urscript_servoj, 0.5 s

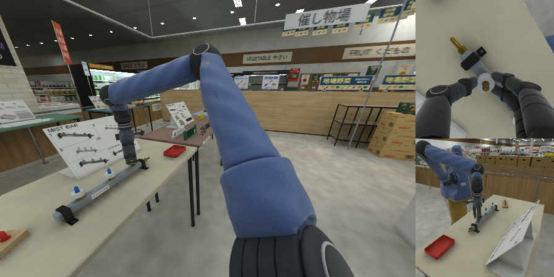R joints 137 35 -146 89 -67 38 -17, 831 -412 87, -1 0 -100, -87 49 1, 25, tips 0 -24 176, 15 22 177, -15 23 178. Torso joints 460. Camera 107 -84 466, 52 -78 -35, -83 -56 0
servoj([2.3962, 0.6025, -2.5477, 1.5539, -1.1615, 0.6593, -0.3021])
rq_move(214)
set_thumb([0.000, -0.024, 0.176])
set_index([0.015, 0.022, 0.177])
set_middle([-0.015, 0.023, 0.178])
set_torso([0.460])

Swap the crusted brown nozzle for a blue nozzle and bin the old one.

servoj([2.4052, 0.5883, -2.5619, 1.5618, -1.1436, 0.6628, -1.2598])
rq_move(238)
set_thumb([0.000, -0.013, 0.172])
set_index([0.015, 0.016, 0.175])
set_middle([-0.015, 0.016, 0.176])
